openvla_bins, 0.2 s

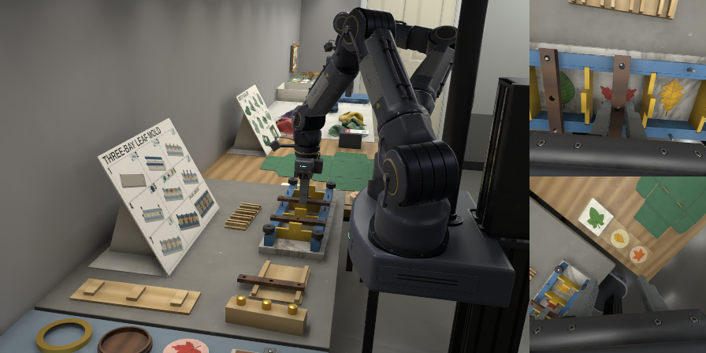R 251 -272 1689, -3 95 31, 82 -15 54, 57. L 108 59 1411, -4 95 31, 21 -29 93, 19. Base. Camera 570, 3 -95 -31

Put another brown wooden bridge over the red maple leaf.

128 128 128 128 128 128 132 128 130 129 128 128 128 0 128 128 128
